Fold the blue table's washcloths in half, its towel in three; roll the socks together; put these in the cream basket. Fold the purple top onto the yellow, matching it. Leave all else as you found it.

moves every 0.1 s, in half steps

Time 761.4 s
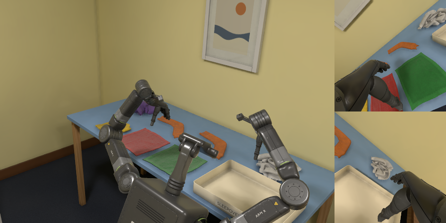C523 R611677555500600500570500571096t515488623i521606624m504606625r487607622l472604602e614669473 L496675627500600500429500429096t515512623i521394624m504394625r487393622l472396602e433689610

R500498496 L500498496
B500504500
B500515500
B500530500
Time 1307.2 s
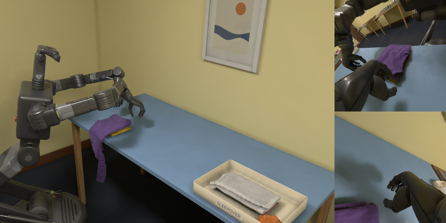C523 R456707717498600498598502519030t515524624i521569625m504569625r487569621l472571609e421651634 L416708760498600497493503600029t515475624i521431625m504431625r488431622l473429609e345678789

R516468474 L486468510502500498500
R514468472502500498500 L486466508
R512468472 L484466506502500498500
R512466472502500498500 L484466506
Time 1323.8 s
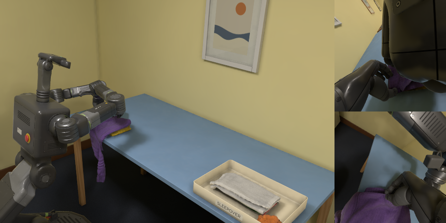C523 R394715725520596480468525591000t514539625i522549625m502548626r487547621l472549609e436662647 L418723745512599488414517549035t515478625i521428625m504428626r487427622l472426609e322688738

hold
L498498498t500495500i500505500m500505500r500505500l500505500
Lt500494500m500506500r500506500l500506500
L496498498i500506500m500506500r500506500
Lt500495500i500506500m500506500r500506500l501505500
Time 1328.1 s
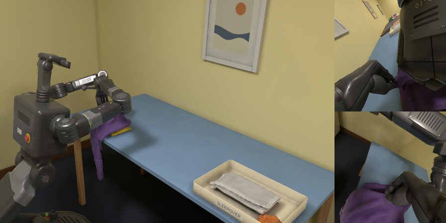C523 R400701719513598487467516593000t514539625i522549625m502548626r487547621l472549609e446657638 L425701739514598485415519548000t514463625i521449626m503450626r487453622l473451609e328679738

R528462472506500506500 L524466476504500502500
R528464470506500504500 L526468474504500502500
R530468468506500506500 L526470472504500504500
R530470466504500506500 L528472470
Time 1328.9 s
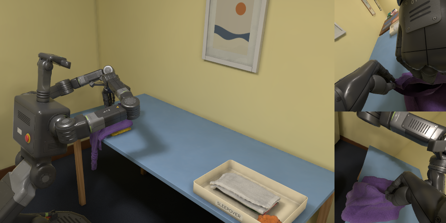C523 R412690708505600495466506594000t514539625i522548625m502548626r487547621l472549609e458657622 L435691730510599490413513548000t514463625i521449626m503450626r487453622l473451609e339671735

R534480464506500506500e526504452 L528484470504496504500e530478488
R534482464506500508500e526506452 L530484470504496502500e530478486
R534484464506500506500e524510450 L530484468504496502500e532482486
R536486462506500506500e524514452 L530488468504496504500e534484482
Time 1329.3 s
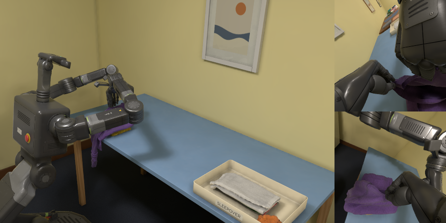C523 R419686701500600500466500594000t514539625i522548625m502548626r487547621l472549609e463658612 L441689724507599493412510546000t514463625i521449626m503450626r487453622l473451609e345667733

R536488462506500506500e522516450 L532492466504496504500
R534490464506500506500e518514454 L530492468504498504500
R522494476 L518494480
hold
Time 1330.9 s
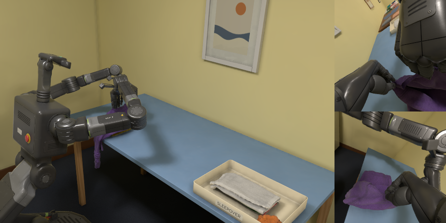C523 R425685695497600504466495594000t514539625i522548625m502548626r487547621l472549609e467661603 L447688718505600495411506545000t514463625i521449626m503450626r487453622l473451609e351665730

hold
hold
hold
hold
hold
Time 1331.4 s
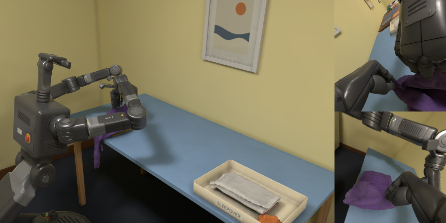C523 R425685695497600504466495594000t514539625i522548625m502548626r487547621l472549609e467661603 L447688718505600495411506545000t514463625i521449626m503450626r487453622l473451609e351665730

hold
hold
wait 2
R514502484502500504500 L512502486502498502500
R528508468506500506500 L524508474504496504500
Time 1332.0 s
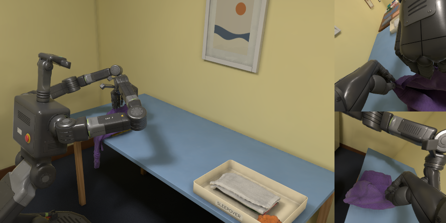C523 R427686694495600504466494594000t514539625i522548625m502548626r487547621l472549609e468661602 L448688717504600496411505544000t514463625i521449626m503450626r487453622l473451609e352665729

R538514460508500506500 L534512466504496504500
R538516460508500506500 L534512466504496504500
R534520462506500506500 L530512468506496504500
R532520464504500506500 L528516470506494504500
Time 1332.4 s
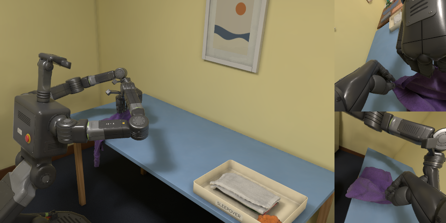C523 R434690686491599509466488593000t514539625i522548625m502548626r487547621l472549609e470667590 L455691711500600499409501542000t514463625i521449626m503450626r487453622l473451609e358664725

R532520466506500506500 L528518470
R532522468506500506500e502522448 L528518470504496502500
R530526468506500506500e500520448 L526520472504496504500
R528526468504500506500 L524522472506496504500
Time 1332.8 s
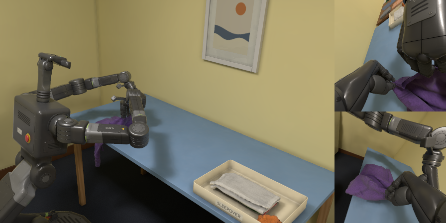C523 R441694680487598513467483593000t514539625i522548625m502548626r487547621l472549609e471672580 L461696705498600502408497539000t514463625i521449626m503450626r487453622l473451609e364664720

R526528470504500506500 L524524474506496504500
R526530472504500504500 L524526474
R526532472504500504500 L522530476504498502500
R524536472504500504500 L520532476504498504500e526504472
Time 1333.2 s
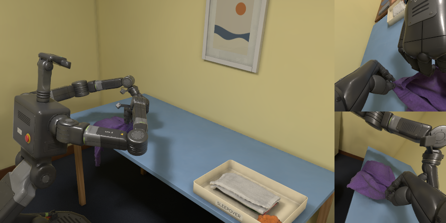C523 R446701674483597516467479592000t514539625i522548625m502548626r487547621l472549609e470677571 L466702700495600505407494537000t514463625i521449626m503450626r487453622l473451609e370665715

R524538474506500504500 L520534476504498504500e528496470
R522540474506500504500 L522534476504498502500e524496470
R522538476504500504500 L520536478504498502500e526504468
R520540478504500504500 L518536478504498502500
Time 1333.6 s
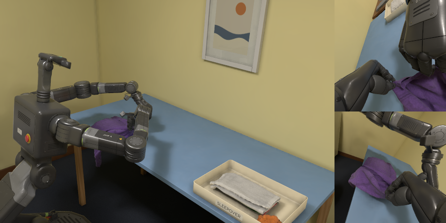C523 R451709669480596520468475591000t514539625i522548625m502548626r487547621l472549609e468681563 L471709696492599508407490536000t514463625i521449626m503450626r487453622l473451609e375665709

R518542480504500504500 L518538480504498502500
R518542480504500504500 L516540482504498502500
R516542480504500504500 L514542482504498502500
R516544480504500504500 L514542482502498502500
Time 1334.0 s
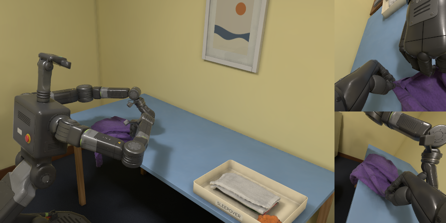C523 R455718665477595523469471591000t514539625i522548625m502548626r487547621l472549609e466684558 L474718692490599510407488534000t514463625i521449626m503450626r487453622l473451609e379669703

R514546482504500504500 L512542484502498502500
R514544484 L510540486502498502500
R508528490502500502500 L506526492
L500510496502500500500
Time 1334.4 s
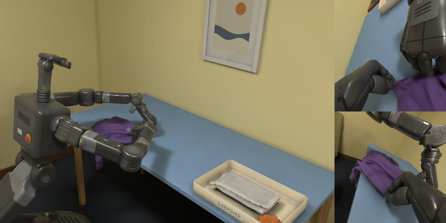C523 R458726663475594525469468590000t514539625i522548625m502548626r487547621l472549609e465688555 L477725690489599511407486533000t514463625i521449626m503450626r487453622l473451609e382673697

hold
hold
hold
hold
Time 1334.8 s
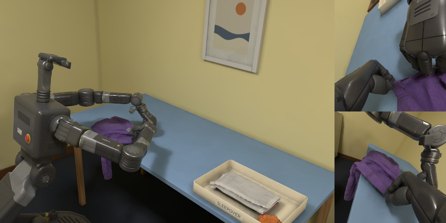C523 R458726663475594524469469590000t514539625i522548625m502548626r487547621l472549609e465688555 L477725690489599511407486533000t514463625i521449626m503450626r487453622l473451609e382673697

R498498500
R496498502 L496496502
hold
hold
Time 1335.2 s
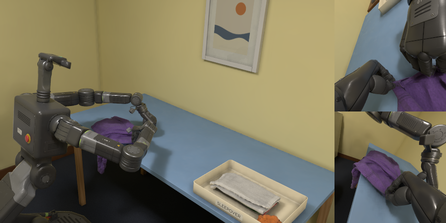C523 R457726663475594524469469590000t514539625i522548625m502548626r487547621l472549609e465688555 L477725690489599511407486533000t514463625i521449626m503450626r487453622l473451609e382673697

hold
hold
hold
hold
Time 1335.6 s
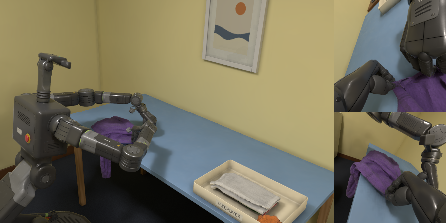C523 R457726663475594524469469590000t514539625i522548625m502548626r487547621l472549609e465688555 L477725690489599511407486533000t514463625i521449626m503450626r487453622l473451609e382673697

hold
hold
hold
hold
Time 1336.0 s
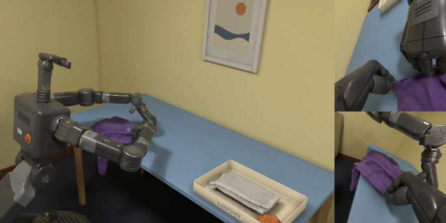C523 R457726663475594524469469590000t514539625i522548625m502548626r487547621l472549609e465688555 L477725690489599511407486533000t514463625i521449626m503450626r487453622l473451609e382673697

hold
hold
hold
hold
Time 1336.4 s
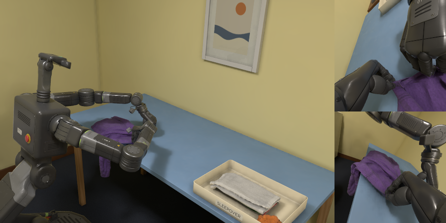C523 R457726663475594524469469590000t514539625i522548625m502548626r487547621l472549609e465688555 L477725690489599511407486533000t514463625i521449626m503450626r487453622l473451609e382673697

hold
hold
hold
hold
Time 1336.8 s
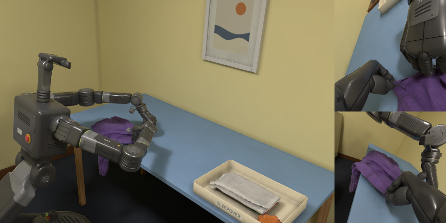C523 R457726663475594524469469590000t514539625i522548625m502548626r487547621l472549609e465688555 L477725690489599511407486533000t514463625i521449626m503450626r487453622l473451609e382673697

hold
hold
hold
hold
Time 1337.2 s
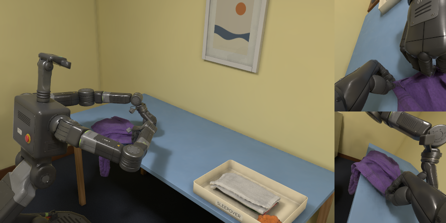C523 R457726663475594524469469590000t514539625i522548625m502548626r487547621l472549609e465688555 L477725690489599511407486533000t514463625i521449626m503450626r487453622l473451609e382673697

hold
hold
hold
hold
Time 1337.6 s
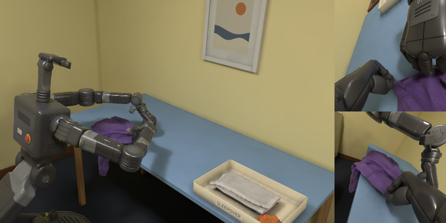C523 R457726663475594524469469590000t514539625i522548625m502548626r487547621l472549609e465688555 L477725690489599511407486533000t514463625i521449626m503450626r487453622l473451609e382673697

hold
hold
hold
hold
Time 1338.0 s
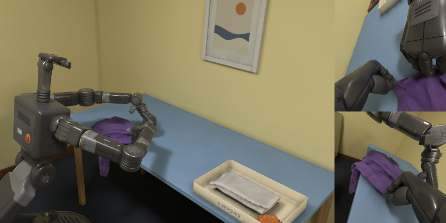C523 R457726663475594524469469590000t514539625i522548625m502548626r487547621l472549609e465688555 L477725690489599511407486533000t514463625i521449626m503450626r487453622l473451609e382673697

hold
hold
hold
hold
